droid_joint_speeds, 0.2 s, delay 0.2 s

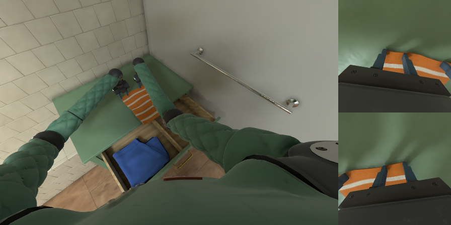R joints 42 -13 -9 52 -3 -91 -14, 953 32 836, 6 3 -100, 50 -87 0, 43. L joints 44 26 -53 78 45 -89 67, 867 185 836, 6 3 -100, 49 -87 1, 43. Torso joints 860. Base. Camera 134 -12 1606, 54 -12 -83, -21 -98 0

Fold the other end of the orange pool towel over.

[-0.02, -0.01, -0.01, 0.02, -0.01, -0.01, 0.01, 0.79, 0.01, -0.02, -0.01, 0.00, -0.03, 0.00, 0.01, 0.79, 0.000, 0.000, 0.000, 0.00]
